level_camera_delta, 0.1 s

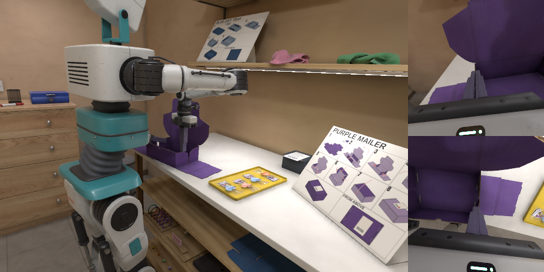R -82 370 1103, 0 100 0, 72 0 -69, 0. L -209 394 1308, 66 31 68, 72 -1 -69, 2. Base. Camera 459, 1 26 96, 100 -5 0

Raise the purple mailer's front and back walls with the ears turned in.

R511497515500500500500 L498507498502500498498 B500500500
